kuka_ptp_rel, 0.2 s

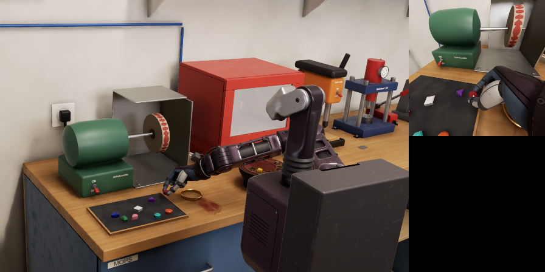R joints 99 32 -112 103 46 -31 118, 561 43 45, 1 67 -74, 100 -2 0, 6, tips 13 26 104, 13 52 105, 6 37 57, -9 35 51, -18 33 46. Torso joints 584. Base. Camera -725 710 733, 81 -49 -33, -49 -87 8

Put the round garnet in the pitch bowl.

PTP_REL {A1 3.83, A2 2.13, A3 -1.45, A4 2.02, A5 3.14, A6 0.02, A7 -0.58}
GRIP(0.0)
